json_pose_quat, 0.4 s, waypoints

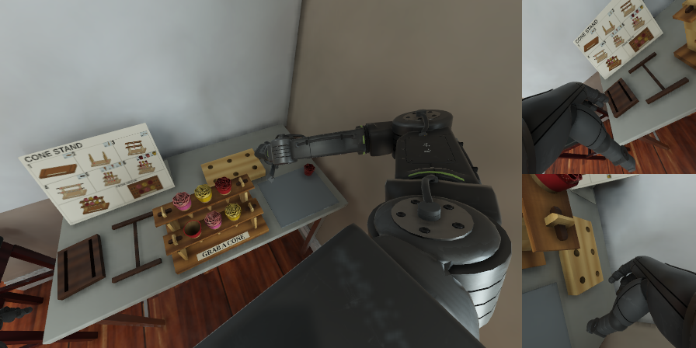R 508 -343 222, 13 -40 -91, 95 31 0, 44, tips 13 1 104, 12 78 106, 5 37 62, -8 34 55, -18 33 50. L 376 349 262, 0 0 -100, -100 0 0, 81, tips 13 10 103, 18 -89 104, 3 -89 105, -11 -90 102, -24 -88 86. Base. Head -34 52. Camera 114 -43 774, 51 -35 -78, -57 -82 0
{"right": {"position": [0.508, -0.343, 0.222], "rotation": [0.174, 0.575, 0.789, -0.128], "gripper": 0.044, "thumb": [0.013, 0.001, 0.104], "index": [0.012, 0.078, 0.106], "middle": [0.005, 0.037, 0.062], "ring": [-0.008, 0.034, 0.055], "little": [-0.018, 0.033, 0.050]}, "left": {"position": [0.376, 0.349, 0.262], "rotation": [0.001, 0.707, -0.707, 0.000], "gripper": 0.081, "thumb": [0.013, 0.010, 0.103], "index": [0.018, -0.089, 0.104], "middle": [0.003, -0.089, 0.105], "ring": [-0.011, -0.090, 0.102], "little": [-0.024, -0.088, 0.086]}, "base": [0.000, 0.000, 0.000], "head": [-0.602, 0.899]}

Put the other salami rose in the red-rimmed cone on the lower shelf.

{"right": {"position": [0.498, -0.486, 0.149], "rotation": [0.133, 0.680, 0.710, -0.126], "gripper": 0.043, "middle": [0.005, 0.037, 0.061]}, "left": {"rotation": [0.001, 0.707, -0.707, -0.001]}, "head": [-0.599, 0.900]}
